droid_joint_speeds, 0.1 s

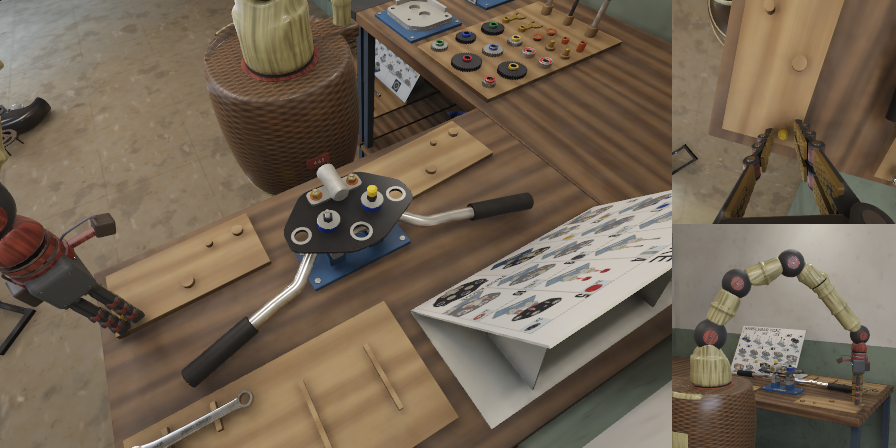R joints 48 27 31 81 0 41 20, 441 -459 889, -1 0 -100, 93 37 0, 32. Torso joints 245. Camera 807 -197 1422, -54 20 -82, 43 90 -7

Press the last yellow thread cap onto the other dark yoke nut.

[-0.01, 0.02, 0.01, -0.01, 0.00, -0.02, 0.01, 0.76, 0.000]
